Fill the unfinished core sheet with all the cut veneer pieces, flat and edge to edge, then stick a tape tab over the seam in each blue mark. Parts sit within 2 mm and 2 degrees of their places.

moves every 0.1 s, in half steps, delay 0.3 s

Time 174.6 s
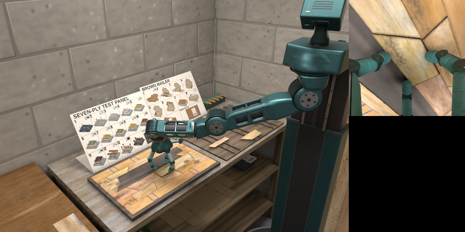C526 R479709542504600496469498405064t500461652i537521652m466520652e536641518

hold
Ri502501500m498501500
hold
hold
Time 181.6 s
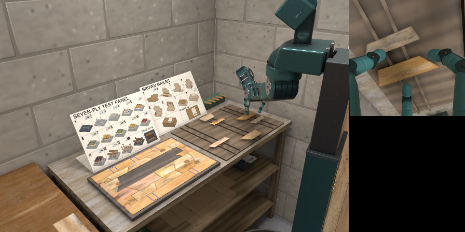C526 R609699667497600495401498514079t500452653i541524652m458524653e596645606

hold
R500502504500492500500t500503500i498499500m503498500
R498502508500480500500t500504499i496498499m504498499
R496502512502466501500t500502500i498499500m502499500
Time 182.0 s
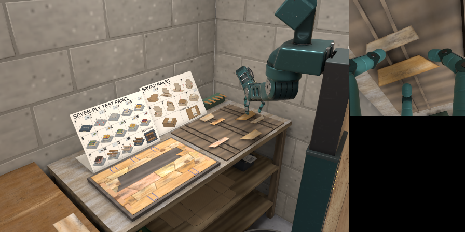C526 R608699667497600496401498513079t500452653i541524652m458524653e596645606

R498504517504456502500t500503500i497498500m503498500
R499502520504448500500t500501500i500500501m500500501
R498500521503442499500
R495500522503440499500t500499500m499500500
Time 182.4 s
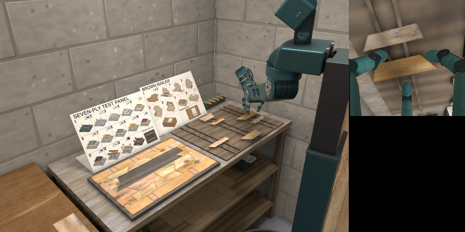C526 R608699670497600496401497490073t500455653i538522652m461522652e596648605

R495500522504440502500
R498500521504440502500
R499500520504440500500
R498502521504442500500
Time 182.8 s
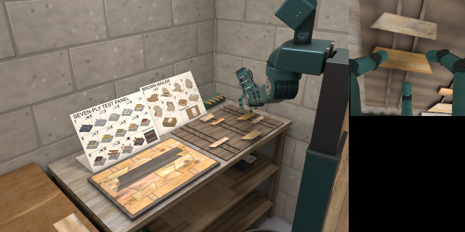C526 R607699674499600497412498453072t500456652i539522653m461522653e596651603

R498508521502442501500
R499510520503444499500
R500514518503450499500
R500520513502464501500
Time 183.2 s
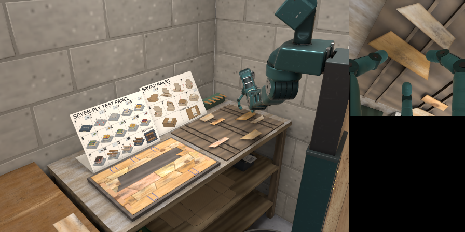C526 R607700679500600498441498420072t500455653i539522653m461522653e598655601

R501520507502480501500
R501512503502492501500
hold
hold
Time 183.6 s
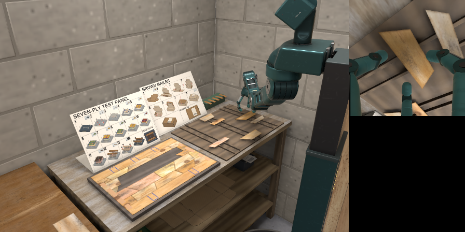C526 R607703682500600499469499405072t500455653i539522653m461522653e600655601

R500508500500500500500
R500516500
R501520498
R501522498
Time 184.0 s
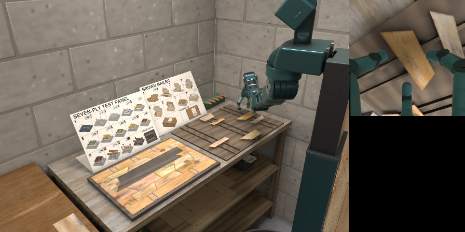C526 R607705682500600500471500404072t500455653i539522653m461522653e601656600

R500520500
R500514500
R500506500
hold
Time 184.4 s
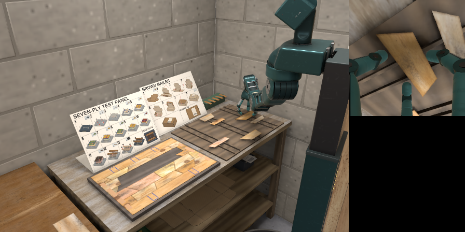C526 R607709682500600500471500404072t500455653i539522653m461522653e601657600

R500500500
Rt500503500i497498500m503499500
Rt500508500i492496500m507496500
Rt500512500i489494500m511494500
Rt500512500i489494500m511494500
Rt500502499i496498499m503498499
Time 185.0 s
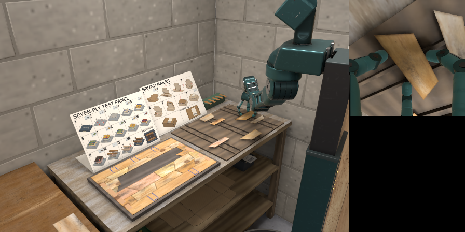C526 R607710682500600500471500404070t500457653i537522653m463522653e601657600

Rt500501498i494496497m504497497
Rm504498498
hold
Rt500501500
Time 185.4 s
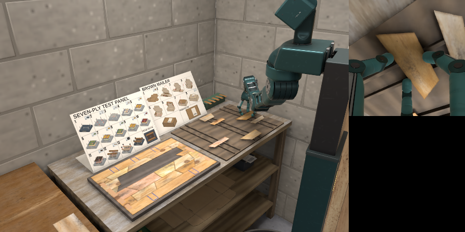C526 R607710682500600500471500404056t500466652i533519654m469518653e601657600

R500494500
R500488500
R500476500
R500466500
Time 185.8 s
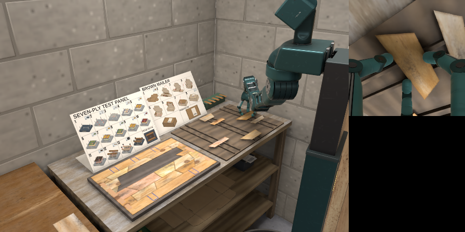C526 R607710682500600500471500404057t500465651i534519652m469518652e601657600

R500462500
R500464500
R500472500
R500480500
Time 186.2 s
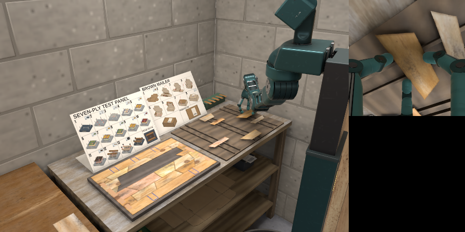C526 R607706682500600500471500404056t500465652i534519652m469518652e601656600

R500490500
hold
hold
R486496493
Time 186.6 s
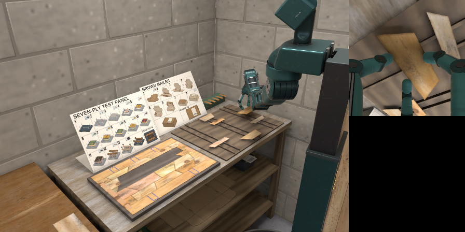C526 R607700682500600500471500404056t500465652i534519652m469518652e601655601

R468494484500502500500
R443494471
R423496458500504500500
R409496449
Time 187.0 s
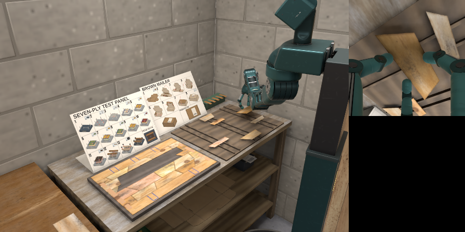C526 R606699682500600500471500404056t500465652i534519652m469518652e600655601

R404498446500504500500
R401498443
R402498441499502502500
R403498439
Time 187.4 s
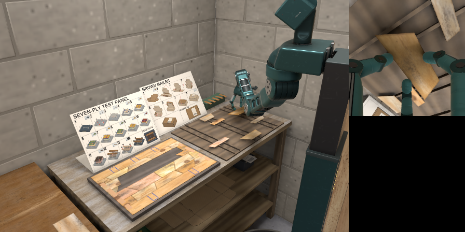C526 R591698674500600501469500405056t500465652i534519652m469518652e592663595

R404498437
R405498436
R405498436500498500500
R408500435
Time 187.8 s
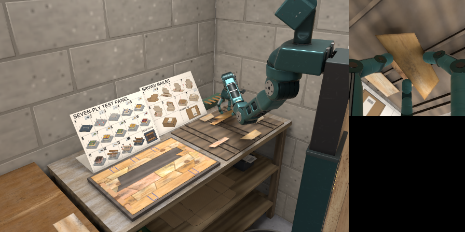C526 R570697661499600501467501405056t500465652i534519652m469518652e582669587

R409500433499498502500
R408500430499498502500
R410500429499496502500
R411498428500496500500
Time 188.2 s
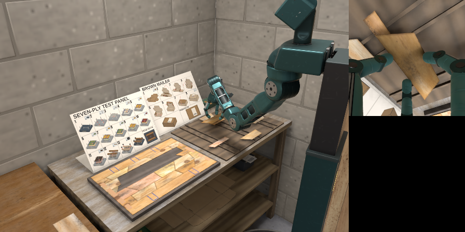C526 R547697645499600502468501405056t500465652i534519652m469518652e570673577

R412498426500496500500
R413500424
R416502423499498502500
R419500422499498502500
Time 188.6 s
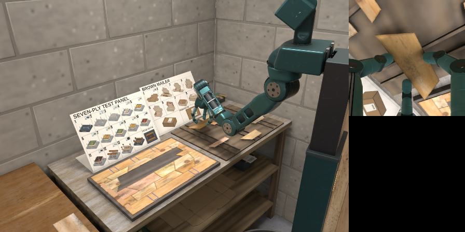C526 R527697629499600502471502404056t500465652i534519652m469518652e560673569

R419500420
R420502419502498501500
R421504417
R422504415499498502500
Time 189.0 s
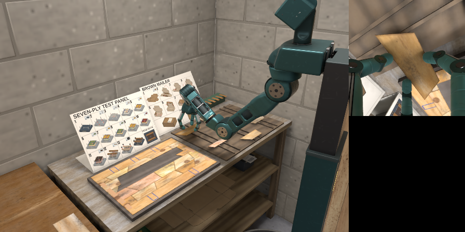C526 R509697612498600502472502404056t500465652i534519652m469518652e551672560

R427504415
R428506413499500502500
R431508411
R432508409501502503500
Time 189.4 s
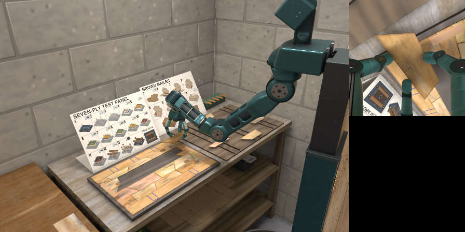C526 R494698596497600503473502404056t500465652i534519652m469518652e545670553

R435510408501504503500
R439514413500504500500
R448518422500504500500
R463522445
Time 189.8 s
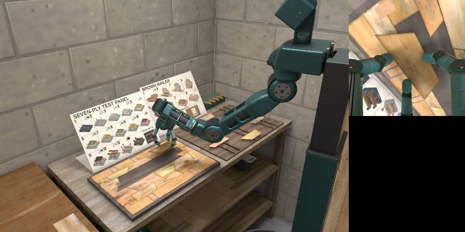C526 R477700574496600504472503404056t500465652i534519652m469518652e534663541

R480522469499502502500
R493512487
hold
hold
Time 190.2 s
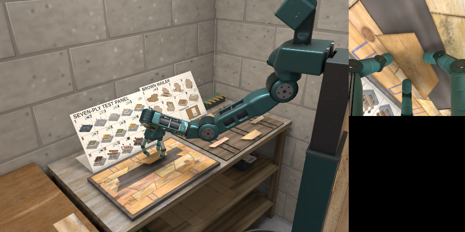C526 R468703560497600505470503405056t500465652i534519652m469518652e529657535

hold
hold
hold
hold
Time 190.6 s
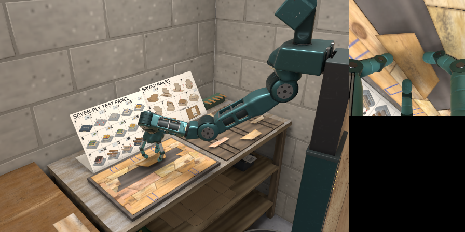C526 R467705559496600504469503405056t500465652i534519652m469518652e529656534

hold
R500506500
R500512500
R502516501
R502516501
R500514500
R498510499
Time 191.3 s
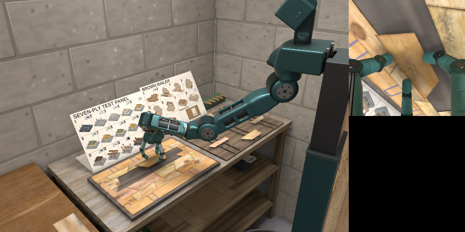C526 R467706559496600504469503405056t500465652i534519652m469518652e529657534

hold
R500500500
Rt500499500i496498499m501499499
Rt500494501i501500500m497502500
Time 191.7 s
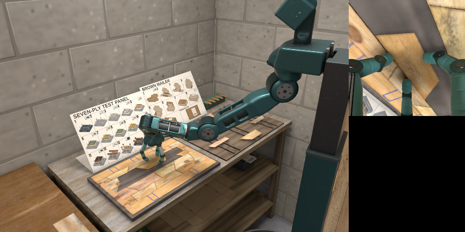C526 R467709559496600504469503405056t500465652i534519652m469518652e529657534

Rt500491501i504502500m494504500
Ri505503500m494504500
Ri504502500
hold
hold
